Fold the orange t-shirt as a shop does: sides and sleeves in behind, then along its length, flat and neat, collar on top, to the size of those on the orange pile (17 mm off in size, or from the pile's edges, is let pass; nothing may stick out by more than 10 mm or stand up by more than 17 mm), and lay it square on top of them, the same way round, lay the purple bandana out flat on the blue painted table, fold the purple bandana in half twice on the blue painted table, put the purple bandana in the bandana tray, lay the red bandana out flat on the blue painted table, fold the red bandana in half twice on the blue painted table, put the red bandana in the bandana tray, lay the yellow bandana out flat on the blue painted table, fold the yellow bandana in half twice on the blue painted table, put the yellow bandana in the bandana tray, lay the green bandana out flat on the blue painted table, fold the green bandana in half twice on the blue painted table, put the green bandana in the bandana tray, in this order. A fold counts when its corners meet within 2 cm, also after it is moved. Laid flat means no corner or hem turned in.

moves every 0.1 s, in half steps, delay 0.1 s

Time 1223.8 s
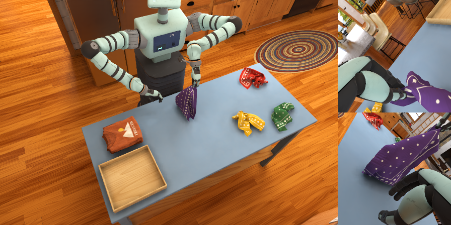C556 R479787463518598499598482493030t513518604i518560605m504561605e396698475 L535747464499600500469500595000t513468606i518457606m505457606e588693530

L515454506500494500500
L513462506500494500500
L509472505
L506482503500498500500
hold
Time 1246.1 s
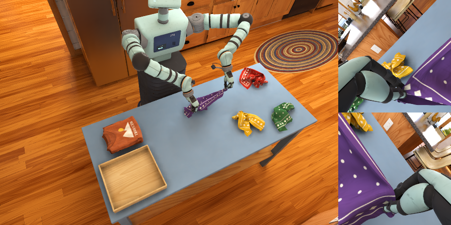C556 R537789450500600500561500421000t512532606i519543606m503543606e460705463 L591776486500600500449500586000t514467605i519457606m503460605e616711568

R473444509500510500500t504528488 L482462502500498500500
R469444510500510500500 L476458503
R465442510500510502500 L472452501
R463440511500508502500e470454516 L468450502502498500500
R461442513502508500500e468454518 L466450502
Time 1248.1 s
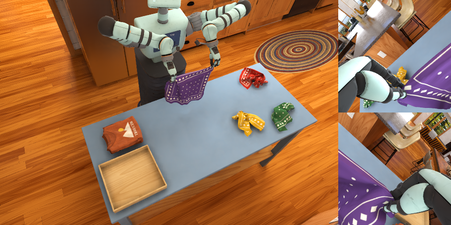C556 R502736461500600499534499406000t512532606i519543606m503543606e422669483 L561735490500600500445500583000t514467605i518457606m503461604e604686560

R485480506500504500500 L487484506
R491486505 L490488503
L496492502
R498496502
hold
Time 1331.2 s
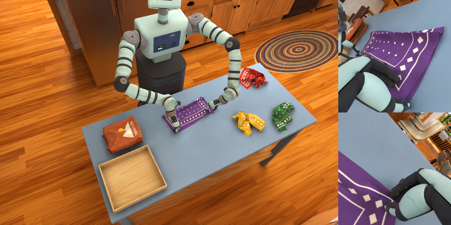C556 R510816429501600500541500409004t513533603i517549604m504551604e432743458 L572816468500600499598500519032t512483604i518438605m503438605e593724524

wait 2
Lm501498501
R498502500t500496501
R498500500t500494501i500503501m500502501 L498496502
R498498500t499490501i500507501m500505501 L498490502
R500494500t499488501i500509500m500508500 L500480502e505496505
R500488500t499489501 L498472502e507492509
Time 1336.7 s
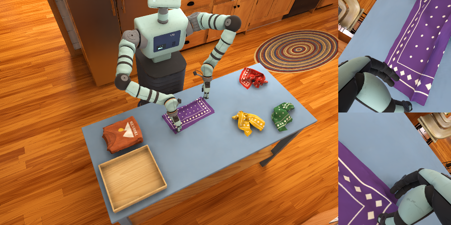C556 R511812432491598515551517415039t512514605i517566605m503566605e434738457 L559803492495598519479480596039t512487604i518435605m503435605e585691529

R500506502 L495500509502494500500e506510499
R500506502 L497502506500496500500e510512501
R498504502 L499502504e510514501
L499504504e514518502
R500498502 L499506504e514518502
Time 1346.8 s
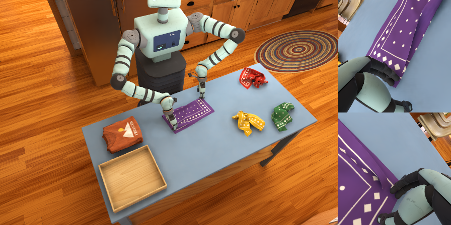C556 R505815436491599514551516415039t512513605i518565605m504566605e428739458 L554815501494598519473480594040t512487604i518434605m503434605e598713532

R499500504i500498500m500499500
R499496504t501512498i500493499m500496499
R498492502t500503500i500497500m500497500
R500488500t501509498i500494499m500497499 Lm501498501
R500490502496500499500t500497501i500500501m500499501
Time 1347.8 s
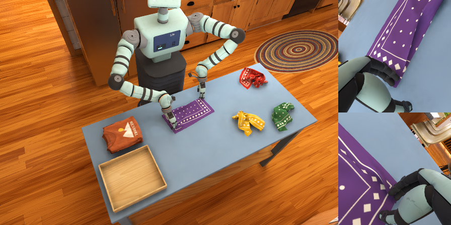C556 R504814437497600504552505415030t513518605i518561606m504562605e424740458 L554815501495598519473480594040t512487604i518434605m504435605e598713532

R499504504 Lm500498500
R500504502
R500504502 Lm499498500
R500506502 Li500497501
R500506500
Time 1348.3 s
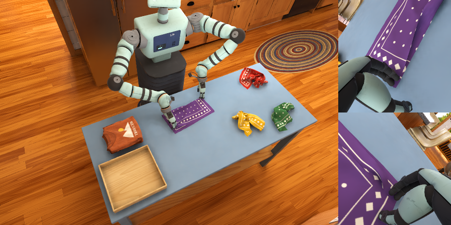C556 R504816437499600501553501415030t513518605i518561605m504562605e423742459 L554815501495598519473480594040t512487604i518434605m504434605e598713532

Lm500498501
R498504502 Li500497500
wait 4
Lm500499501
R500502502i501501500
hold
hold
hold
Ri500502501
Lm500498500
hold
Ri500502500 Li500498500
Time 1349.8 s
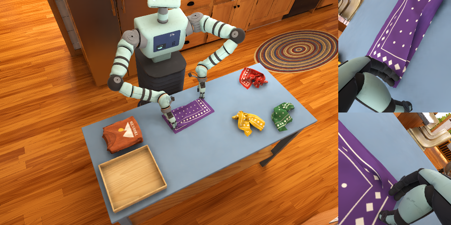C556 R504816437500600500553500415030t513518605i518561605m503561605e423743459 L554815501495598519473480594040t512487604i518434605m503434605e598713532

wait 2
R500504500t500497500i500505500m500503501
R502502498500500500500m500504501
R502502498t500495500i500508500m500507501 Li500498501
R501502496500498500500i500507500
R501502496t500495500i500507500m499509501 Lm501499501
R501502496t500495499i500506500m499508500
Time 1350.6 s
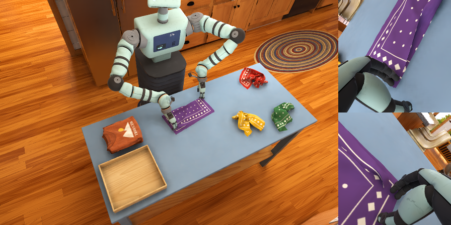C556 R505816436500600499554500416039t513514605i518567605m504564605e423743459 L554815501494598519473480594040t512487604i518434606m503434605e598713532

R502502498t500493499i500506500m499510500
R502502498i500505500m500509500 Li501498500
R503500496t500495500i500505500m500510500
R503502496t500498501 Lm500499501
R502502498t500497501i500504500m500508501
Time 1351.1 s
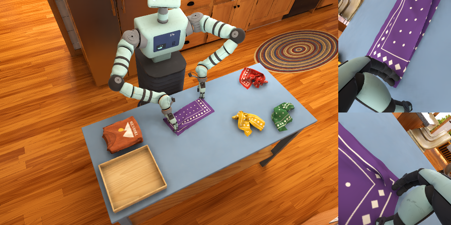C556 R506816435500600499554500416055t512507604i518575605m503574605e424743459 L554815501495598519473480594040t512487604i518435605m504435605e598713532

R502500498502498500500
R502502498t500496500i500504500m501508501 Lm499498500
R502502498i500501500m501506500
R504502498t500495500i500501500m501508500 Li500498500
R503502496i500499500m500506500
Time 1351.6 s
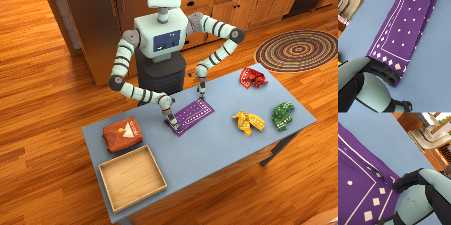C556 R506816434500600500554499416064t512503605i518579605m504580605e425743459 L554815501495598519473480594040t512487604i518434605m503434605e598713532

hold
Rt500499500m500502500
Rt500503500i500498500m499500500
Rt501508501i500495501m500497501 Li500498500
Rt501512501i500492501m500495501
hold
Rt500505500i500496500
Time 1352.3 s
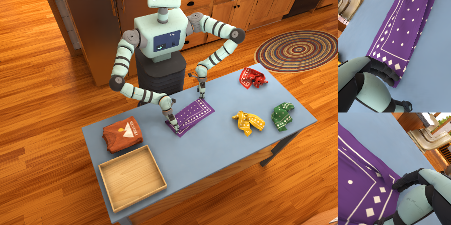C556 R507816433500600500554499416061t513505605i518576606m504582605e425743459 L554815501494598519473480594040t512487604i518434605m503434605e598713532

Rt500500499
Rt499498499i500499500 Lm500498501
Rm499498500
Rm499497500
Rt500499500 Li500498501
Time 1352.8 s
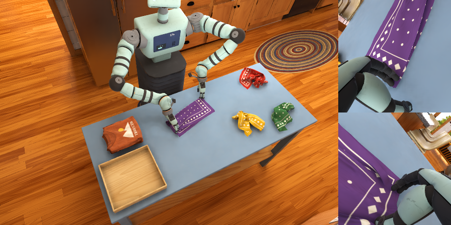C556 R507816433501600500554499416056t513508605i518573606m504579605e425743459 L554815501494598519473480594040t512487604i518434605m503434605e598713532

Rt500499500
hold
R498500502t500499500m500499500 L500502502
R498494502t500497500i500502500m500500501 L500496502m501498501
R500486502t500493500i500506500m500502500 L500488502i500498500
R500476502t500492500i500507500m500503500 L500478502
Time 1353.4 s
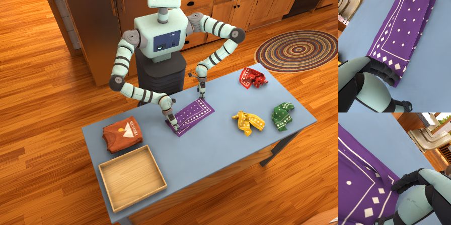C556 R507815433500600500554500416058t513505605i518574606m504578606e425743459 L554814501494598520473480594041t512487604i518433606m504433606e598713532

R498470502 L500470504i500501499m500501499
R498468502 L499470504
R500470502 L498472502t500504500i500497500m499497499
R500478502 L500478500t500510500i500491500m499491500
R500484502500498500500 L498486498t500515500i500486500m500486500
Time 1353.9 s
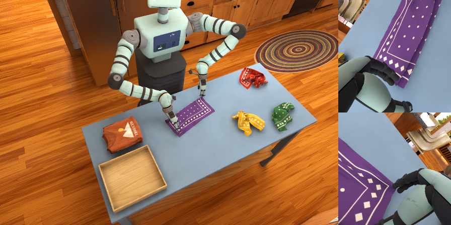C556 R507808433500600500554500416069t513498605i518580606m503580605e424738458 L554807501494598520473480594044t512488604i518432605m504432605e598707534

R498488498500494500500 L496490497500504500500m500489500
R498488496500488502500 L493492491500506500500
R498488496500484502500 L490492485500508500500
R496490497500482502500 L488492481500512500500
R495490495500478502500 L485492478498516502500
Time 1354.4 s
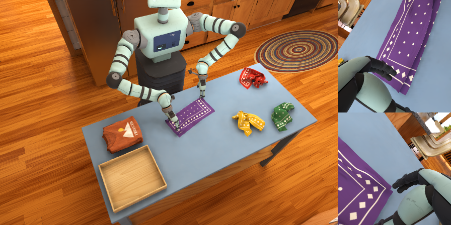C556 R506806432499600500562501422070t513498605i518580606m503580605e423736458 L552805498495598520478479595070t512502604i518419605m503420605e597704533

R495490493502472504500 L482492472498518502500e480490484
R495492491502470504500e500480498 L480492468498520500500e477490481
R495492491500468504500 L480494466498520500500
R495488489500466504500 L479492464498522500500
R493492489502464504500 L477494463498524500500
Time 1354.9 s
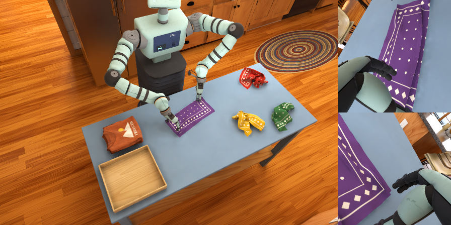C556 R505804429495600501582504442070t513498605i518580606m503580605e421731458 L547804489498598520496480598070t512503604i518419605m503420605e592702529

R493492489502464504500 L475492459498524500500
R495492489500462504500 L475494459498526502500
R495492489500460504500 L474494457498526502500
R493494491500462504500 L474496457498526500500e456490473
R493492491500462504500 L474496457496528500500
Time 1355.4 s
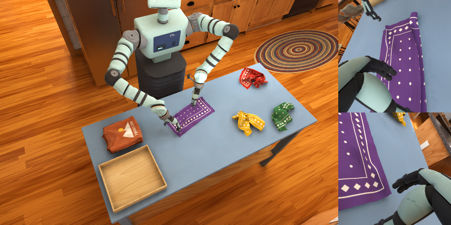C556 R503803425491600500596508474070t513498605i518580606m503580605e422730458 L540803477502598519521481596070t512503604i518419605m503419605e584701523

R495494491502464504500 L474494457496528500500e455496475
R497494492502466504500 L475494459498526500500e450500474
R495494493500468504500 L475494459498526502500e461506479
R495494493500470504500 L477494459496526500500e488524485
R497496494500474504500 L477496461496524500500e515550492
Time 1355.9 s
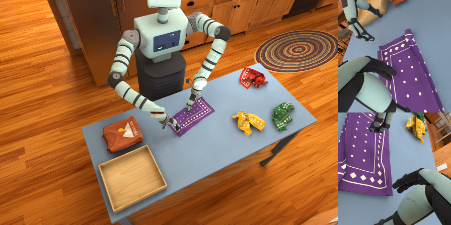C556 R501802422488599499599512507070t513498605i518580606m503580605e425735458 L533802464506599516545483588070t512503604i518419605m503419605e571699517

R500494496500476504500 L479496464498524500500
R500494496500480502500 L482496468498524502500
R498496498500486502500 L482496470498520502500
R496496500500490502500 L483496474498518500500
L485496478496516500500
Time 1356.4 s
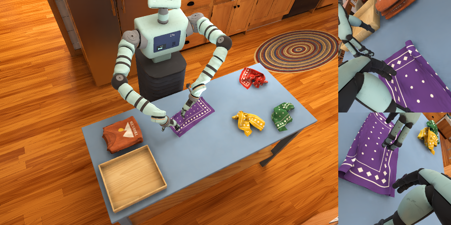C556 R501801420486599497596514526070t513498605i518580606m503580605e429737457 L527802454509599513562484577070t512503604i518419605m503419605e576714515

L487496479498514500500
L490498485498512500500
L493498491498508500500
L495496495498504500500
L498496498498502500500
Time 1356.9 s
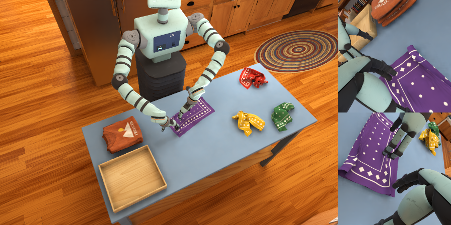C556 R500801420486599497595514527070t513498605i518580606m503580605e430738457 L524802448510599511570485570070t512503604i518419605m503419605e574722513

L500498502500502500500
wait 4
L500496504
R502496504
hold
L502496504
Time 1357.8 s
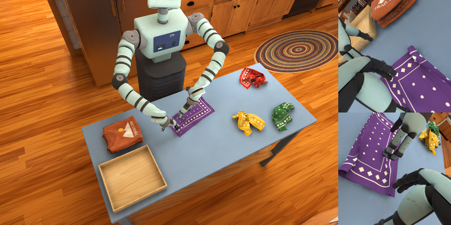C556 R501801420486599497595514527070t513498605i518580606m503580605e430738457 L524802448510599511571485569070t512503604i518419605m503419605e574722513

hold
hold
R502498504 L496500500
R506500503 L490506497498500500500
R508502501 L485512494
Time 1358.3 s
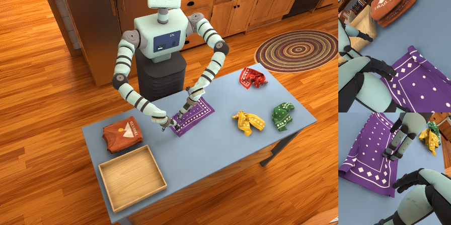C556 R501801420486599497595514527070t513498605i518580606m503580605e430738457 L524802448510599511571485569070t512503604i518419605m503419605e574723513

R510502501498498500500 L483516490
R514504502 L485516492
R514506502 L487516496498500500500
R514506502 L494514499
R512508502 L500514502
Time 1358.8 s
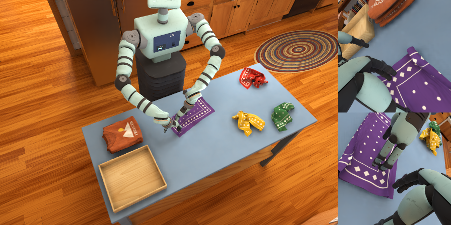C556 R504804419486599496595514528070t513498605i518580606m503580605e434739457 L520807445510599510571486569070t512503604i518419605m503419605e569728511

R508508503 L500514504
R506506503 L500514504
R504508501 L500514504
R500510502 L500512504
R500510504 L500510502
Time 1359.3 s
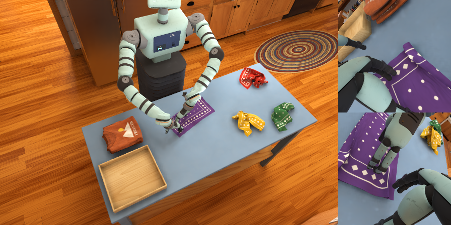C556 R506807419486599496595514528070t513498605i518580606m503580605e437741458 L520812445510599510571486569070t512503604i518419605m503419605e568732510

R500512504 L500508502
R500514504 L500506504e492506499
R500514504 L500502504
R500512504
R498512502
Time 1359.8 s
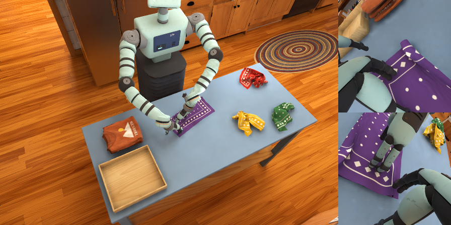C556 R506811419486599496595514528070t513498605i518580606m503580605e438744458 L520815445510599510571486569070t512503604i518419605m503419605e567733510

R500510502
R502508504
R500504504
hold
R500498504
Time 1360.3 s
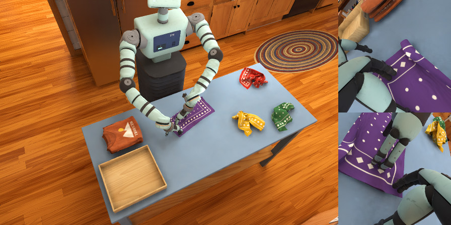C556 R506814419486599496595514528070t513498605i518580606m503580605e439746459 L520815445510599510571486569070t512503604i518419605m503419605e567733510

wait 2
L500498504
L500502504
L500504504
L502506504
L502506504
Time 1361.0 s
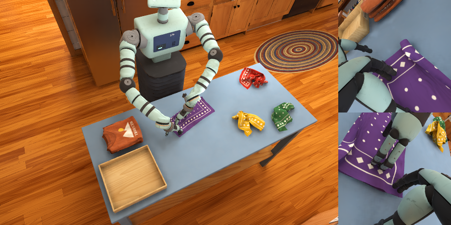C556 R506815419486599496595514528070t513498605i518580606m503580605e439746459 L520815445509599509571487569070t512503604i518419605m503420605e567734510

hold
hold
L503506506
Lm500499501
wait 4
R500498502 L500508504m500499502
hold
L503508506
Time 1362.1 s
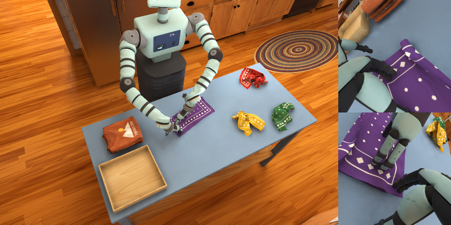C556 R506815419486599496595514528070t513498605i518580606m503580605e439746459 L519815445509599508571488569070t512503604i518420605m503420605e567734511

R500500500
hold
Ri500501499 Lm500498501
R502498500
R504498498
R504500498 Lm500497501
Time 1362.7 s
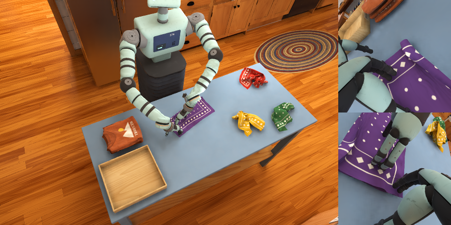C556 R506815419486599496595514528070t513498605i518580605m504580605e440747459 L520815445509599508571488569070t512503604i518419605m503420605e567734511

R504500498
R504500498
R505498495m499501500
R505500495
R505500495
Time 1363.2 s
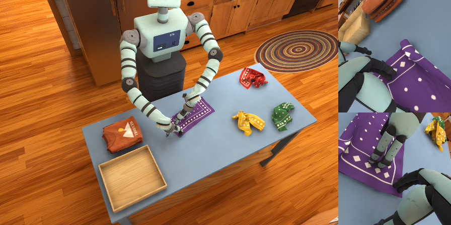C556 R507815418487599496595514528070t513498605i518581605m504580605e442747459 L520815445509599508571488569070t512503604i518419605m503420605e567734511

R507498493m499502501
hold
hold
R500500500
hold
hold
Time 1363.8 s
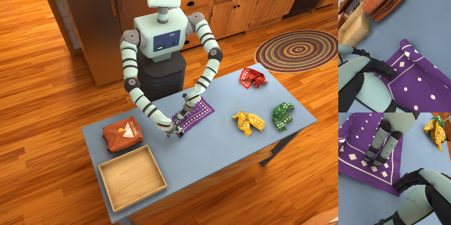C556 R508815417487599496595514528070t513498605i518581605m503581606e445748460 L520815445509599508571488569070t512503604i518419605m503420605e567734511

Rm499502500 Lm500497501
R500504502
hold
R500506500
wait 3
R498506500
hold
hold
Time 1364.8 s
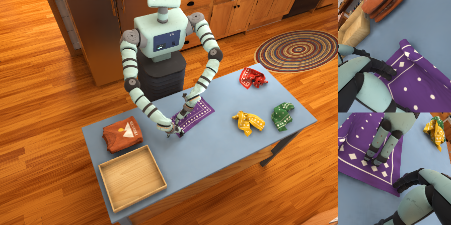C556 R509815417487599496595513528070t513498605i518581605m504580605e446748460 L520815445509599508571488569071t512503604i518419605m503419605e567734511

Rm499503501 L500498502502500498500m501497502
L500496502504500498500
R500506502 L500490502
L500482504m501499500
R498506502 L500476502m500502499
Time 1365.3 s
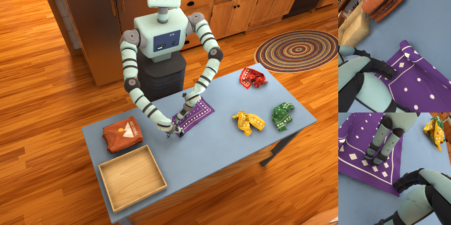C556 R509815416488599496595513528070t513498605i518581605m504580605e445748460 L520814445510599509571487569072t512503604i518419605m504416607e567733510

Rm498504501 L500474502
L501474506m499502499
L499474512
L498474518
L499474522
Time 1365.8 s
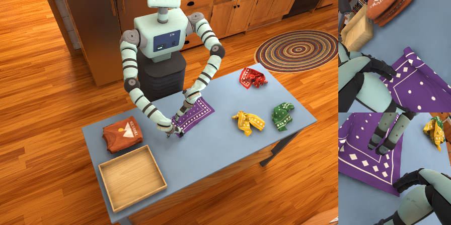C556 R509815416488599496595513528070t513498605i518581605m504580605e445748460 L519807447510599509571486569071t512503604i518419605m503419606e569728511

L497474525
L497476525
L499482520
L499488512e500484502
L501494506
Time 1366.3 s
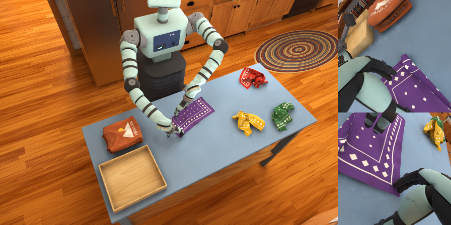C556 R509815416488599496595513528070t513498605i518581605m504581605e445748460 L519802452510599509571486569071t512503604i518419605m503419606e572719512

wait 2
L500498502
Rm498504501
L498500500
L494504497500498500500
L489510493500496500500
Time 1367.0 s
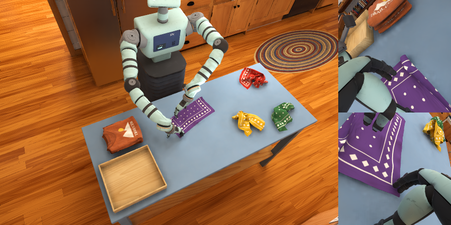C556 R509815416488599496595513528070t513498605i518581605m503581605e446748460 L518802453510599510571486569071t512503604i518419605m503419606e572718512

L485514492500494500500
Rm499504501 L483516492500494500500
L485518492500494500500
L487518494
L491516495498498500500
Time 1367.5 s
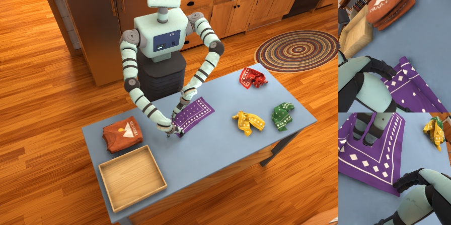C556 R509815416488599496595513528070t513498605i518581605m503581605e445748460 L514806450509599511567486573071t512503604i518419605m503419606e566721510

L496514499498498500500
L498514502
L500516502
L500516502
L500514502
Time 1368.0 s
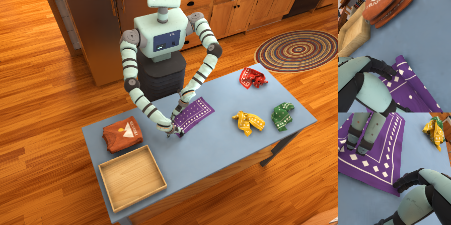C556 R509815416488599496595513528070t513498605i518581605m503581605e445748460 L513811450509599510567486573071t512503604i518419605m503419606e564724509

L500512502
Rm499504501 L498510502
L499506504
L499502504
L497498504
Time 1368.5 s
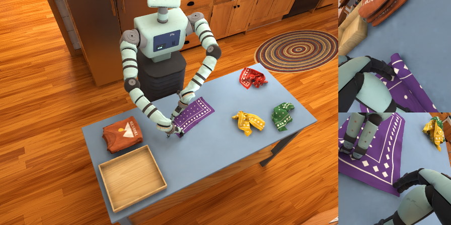C556 R509815416488599496595513528070t513498605i518581605m503581605e445748460 L512814450509599510567486573071t512503604i518419605m503419606e563727509

L495498507
L493498509
L493498511
Rm500504501 L494498513
L494498513e490486497
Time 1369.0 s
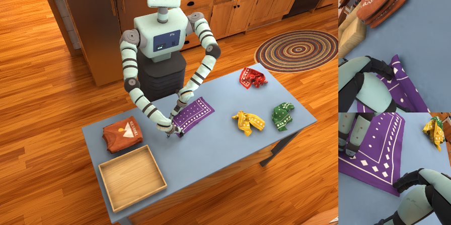C556 R509815416488599496595513528070t513498605i518581605m503581605e445748460 L510815452509599510567486573071t512503604i518419605m503419606e562725509

L491498511e488488498
L492498513
L492498513
Rm499503501 L492498513
L493498511
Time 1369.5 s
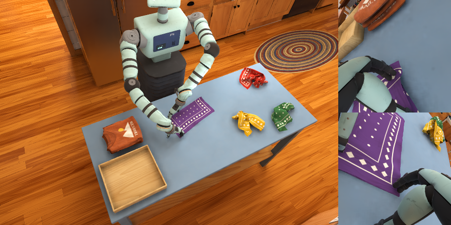C556 R509815416488599496595513528070t513498605i518581605m504581605e445748460 L508815455509599510567486573071t512503604i517419605m503419606e559721508

L495500511
L493500511e500502500
L493498511e504506500
L493498511e504506500
Rm499503501 L495500509m501501499e506508501
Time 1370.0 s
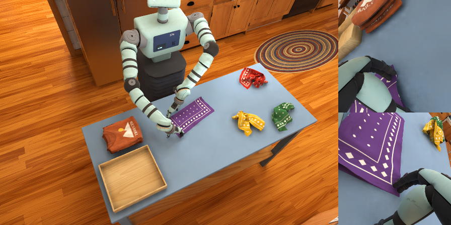C556 R509815416488599496595513528070t513498605i518581605m504581605e445748460 L506815458509599510567487573071t512503604i518419605m503419606e558720508

L497500506e506510501
Le506508501
L500498504
hold
Rm499503500 Lm500500501
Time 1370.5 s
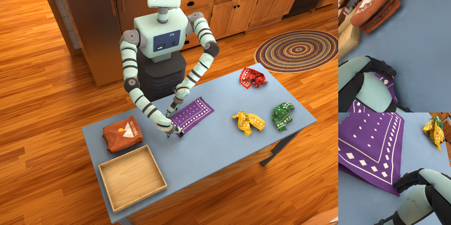C556 R509815416488599496595513528070t513498605i518581605m504581605e445748460 L505815458509599510567486573071t512503604i518419605m504420605e559721508

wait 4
L500500500
hold
Ri500499501 L502500502m499499500
hold
Rm499503502 Lm499498500
